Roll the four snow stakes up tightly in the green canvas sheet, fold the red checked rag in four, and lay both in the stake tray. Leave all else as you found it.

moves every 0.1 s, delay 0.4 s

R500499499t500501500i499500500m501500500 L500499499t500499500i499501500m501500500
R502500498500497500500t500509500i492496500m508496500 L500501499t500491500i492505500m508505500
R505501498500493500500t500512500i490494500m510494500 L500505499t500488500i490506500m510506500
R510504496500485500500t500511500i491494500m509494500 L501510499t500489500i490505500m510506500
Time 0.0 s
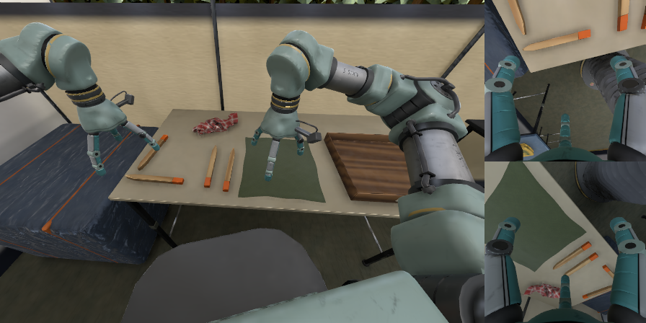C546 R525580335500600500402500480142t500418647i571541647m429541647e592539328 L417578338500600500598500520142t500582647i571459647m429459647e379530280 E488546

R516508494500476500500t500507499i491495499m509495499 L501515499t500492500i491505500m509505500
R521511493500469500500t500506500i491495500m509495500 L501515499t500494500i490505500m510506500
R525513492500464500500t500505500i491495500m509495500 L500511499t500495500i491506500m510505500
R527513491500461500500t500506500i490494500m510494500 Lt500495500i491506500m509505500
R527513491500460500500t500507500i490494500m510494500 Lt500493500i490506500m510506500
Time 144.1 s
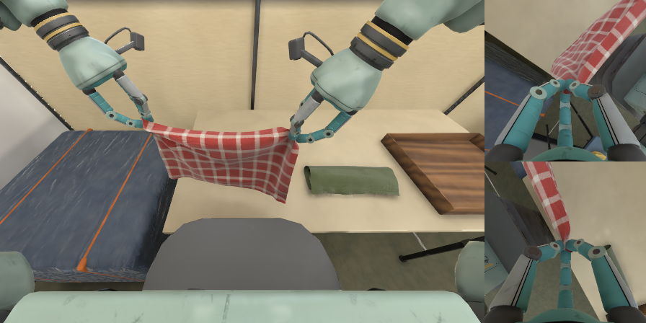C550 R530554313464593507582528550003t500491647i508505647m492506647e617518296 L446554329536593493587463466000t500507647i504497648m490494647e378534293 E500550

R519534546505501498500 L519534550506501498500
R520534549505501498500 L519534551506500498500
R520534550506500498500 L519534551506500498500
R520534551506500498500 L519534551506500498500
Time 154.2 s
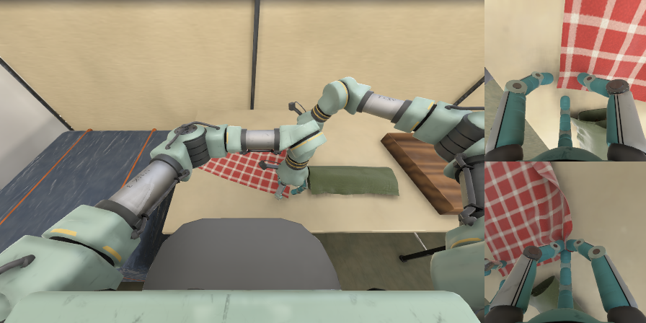C550 R552612371466593516589526537003t500491647i508505647m492506647e614551306 L539625323500600499469501595044t500530647i526485647m474485647e469570322 E500550

hold
L499500499
L499501499
L499502499
L499502499
L499502499t500495500i495503500m505503500
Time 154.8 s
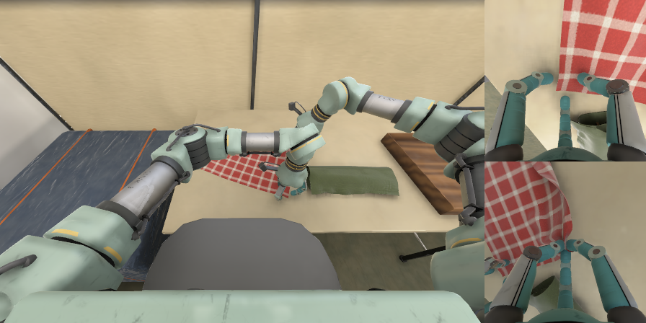C550 R552612371466593516589526537003t500491647i508505647m492506647e614551306 L539626323500600499469500595044t500530647i526485647m474485647e469571322 E500550

hold
Lt500495500i495503500m505503500
Lt500495500i495503500m505503500
Lt500495500i495503500m505503500
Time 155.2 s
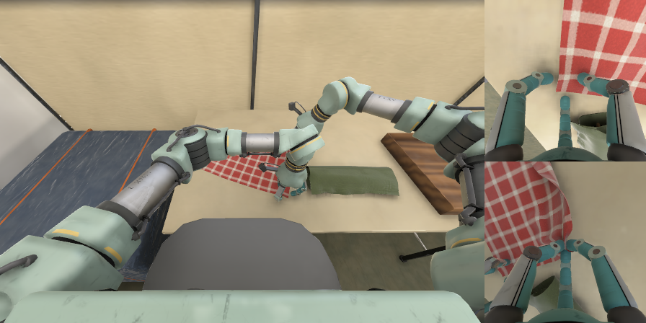C550 R552612371466593516589526537003t500491647i508505647m492506647e614551306 L539627323500600499469501595044t500530647i526485647m474485647e469571322 E500550

Lt500495500i495503499m505503499
L499501499t500495500i495503499m505503499
Lt500495500i495503500m505503500
Lt500496500
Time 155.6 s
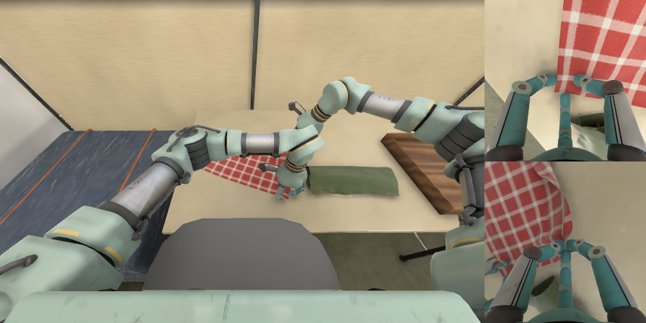C550 R552612371466593516589526537003t500491647i508505647m492506647e614551306 L539627323500600500469500595028t500522646i519489647m481489647e469572322 E500550

L499501498t500496500i496503500m504503500
Lt500496501i495503500m505503500
Lt500496501m505503500
Lt500496500i495503500m505503500
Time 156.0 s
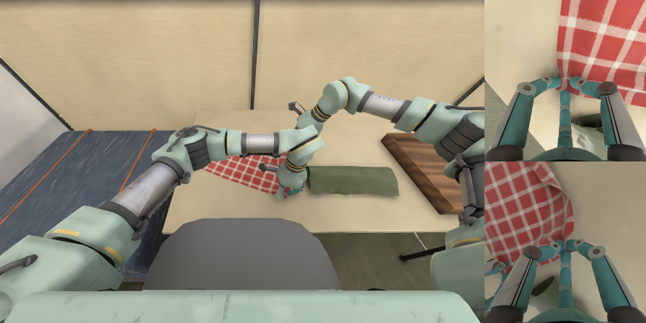C550 R552612371466593516589526537003t500491647i508505647m492506647e614551306 L539627323500600500469500595016t500517646i514492647m486492647e469572322 E500550

Lt500495500i495503500m505503500
Lt500500499i494503499m506504499
Lt500500499i493503499m505503499
Li493504498m502501498
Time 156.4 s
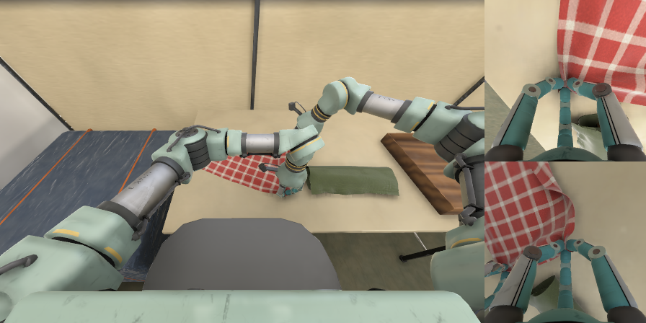C550 R552612371466593516589526537003t500491647i508505647m492506647e614551306 L539627323500600500469500595006t500512647i509495647m491494647e469572322 E500550

L498502499t500497499i495502497m505502497
Lt500492497i490504494m511505494
L499501500t500489495i486507491m517508491
Lt500488494i484508489m518510489
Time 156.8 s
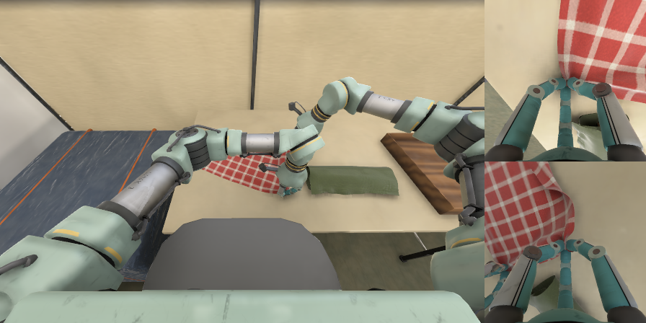C550 R552612371466593516589526537003t500491647i508505647m492506647e614551306 L539627323500600500469500595004t500513647i507497648m492496648e469572322 E500550

L498501499
Li486506491
hold
hold
L499502499
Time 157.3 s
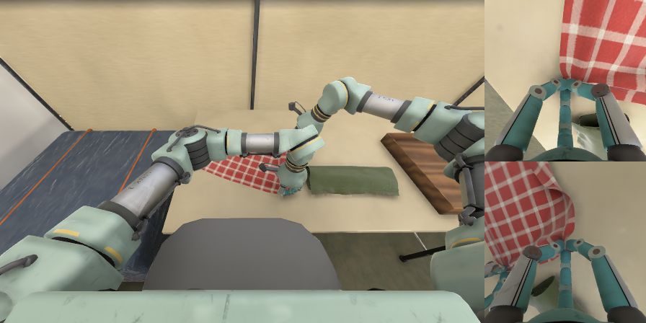C550 R552612371466593516589526537003t500491647i508505647m492506647e614551306 L539627323500600499469501595000t500509646i504500646m492496648e469572322 E500550

hold
hold
L498501499
hold
hold
L499502499
hold
L499501499
hold
hold
hold
L499502499
hold
hold
L498501499
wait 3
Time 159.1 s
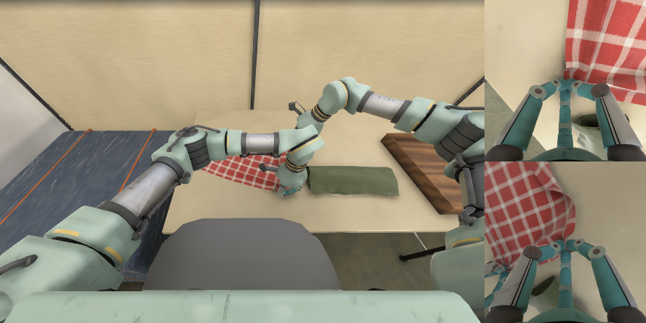C550 R552612371466593516589526537003t500491647i508505647m492506647e614551306 L539627323500600499469501595000t500509646i504500646m493495648e469572322 E500550

L499498499
L499493499
L499484499
L499476499
L499475499
L499478499
L499486498
hold
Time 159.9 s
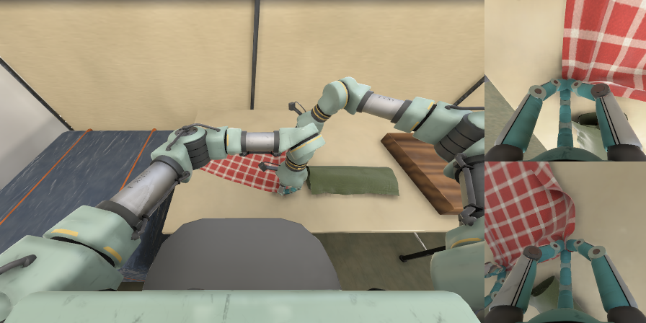C551 R552612371466593516589526537003t500491647i508505647m492506647e614551306 L539625323500600499469501595000t500510646i504500646m495497647e469571322 E500550

hold
hold
hold
R499494496498502500500 L494493498501503499500t500496498i493502496m507504496
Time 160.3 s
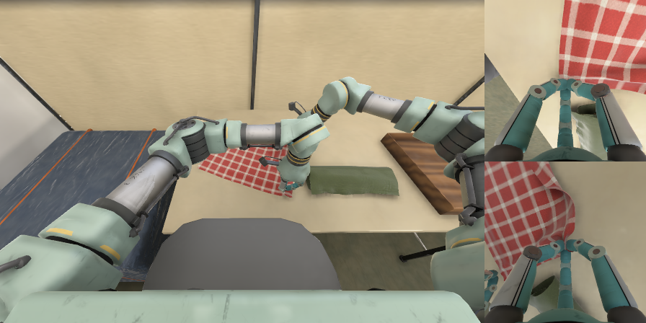C550 R552612371466593516589526537003t500491647i508505647m492506647e614551306 L539619323500600499469501595000t500510646i505500646m494497647e469566323 E500550

R500488493497505500500 L488487497502508498500t500499499i496500498m504502498
R501477488494511501500 L476476495503515496500m504503497
R501467482491516502500 L466467493504522494500m504503497
R502459478489521503500 L457459492505527493500
R503456473487523503500 L452454493506530492500i496501497
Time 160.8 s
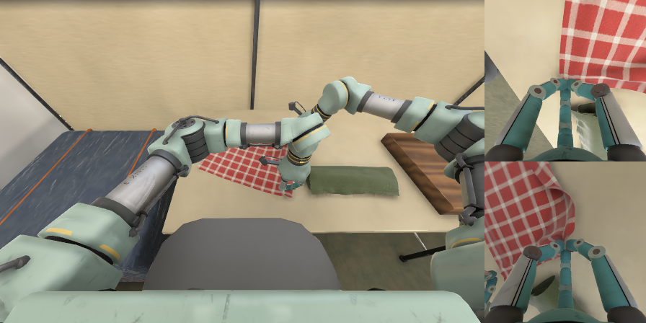C551 R552611371466593515590527535003t500491647i508505647m492506647e614550305 L538618323500600500471500596000t500510646i506499647m494497647e468565323 E500550

R504454468486525503500 L448450496507532492500
R505453463485525503500 L446448499507533491500
R504453460486525503500 L446447502507534491500t500499501i500499501m501501500e431474497
R502454458486525503500 L449448505506533491500t500497501
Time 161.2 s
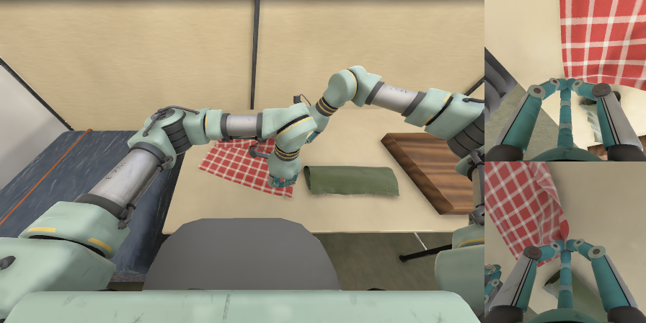C551 R552603366467593513593530519003t500491647i508505647m492506647e616547304 L529609321506600503491497600000t500511646i506499647m493497647e459561325 E500550

R500455456486525503500 L452448508506533492500
R497456454486525503500 L455449510506532492500t500495499
R495456454486524502500 L458448511507532492500t500497498i496503497m504502497
R492457453486524502500 L461449511507532492500t500496497i494504496m506503496
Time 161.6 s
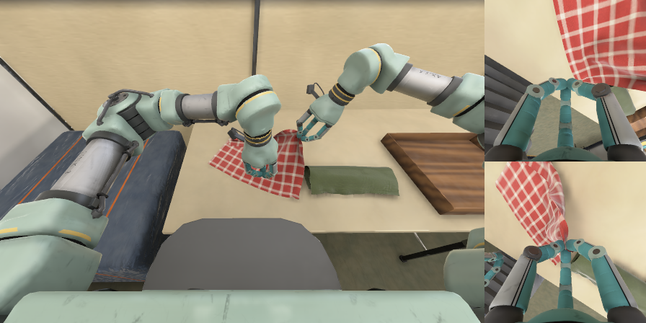C550 R554589356466594508593534490003t500491647i508505647m492506647e620540299 L515594322517598507524489597001t500511647i507498647m493497647e439552327 E500550

R488456454486523502500 L464448510507532492500
R485454455487522503500 L466446508506530492500t500496498m505503497
R479446458490518502500e495473496 L466440501505524493500
R474438461492514502500 L465433493503518495500
